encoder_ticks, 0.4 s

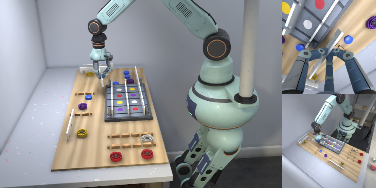R joints 19 35 92 6 48 -31, 510 -166 109, 1 4 -100, 99 14 1, 0, tips 0 -11 145, 4 4 145, -5 4 144. Torso joints 300. Base. Camera 448 1194 685, -9 -89 -45, -99 11 0
2263,2449,3091,2117,2594,1699,0,0,-11,145,4,4,145,-5,4,144,300,0,0,2048

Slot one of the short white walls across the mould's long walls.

2229,2384,3194,2113,2560,1542,56,0,27,112,-36,-21,90,35,-21,92,300,0,0,2048
